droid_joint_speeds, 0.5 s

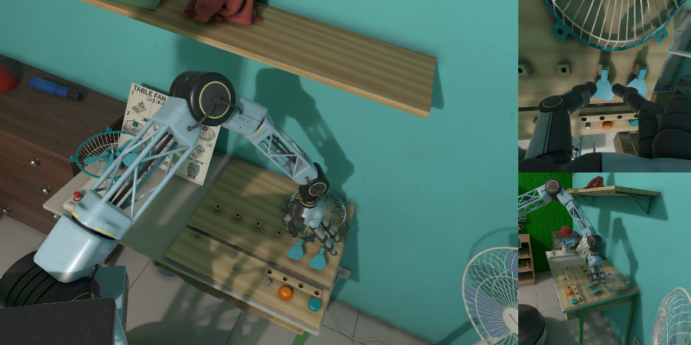R joints 41 57 -33 91 34 40 37, 371 -677 90, -7 -8 -99, -56 -82 11, 26, tips 0 -26 176, 30 123 159, 0 23 179, -30 125 157. Torso joints 568. Camera -314 -244 1151, 67 -22 -71, -18 -97 14

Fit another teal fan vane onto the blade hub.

[0.02, 0.02, 0.01, -0.03, 0.00, 0.02, -0.01, 0.83, 0.000, 0.000, 0.000, 0.000, 0.000, 0.000, 0.000, 0.000, 0.000, 0.000, 0.000, 0.000, 0.000]
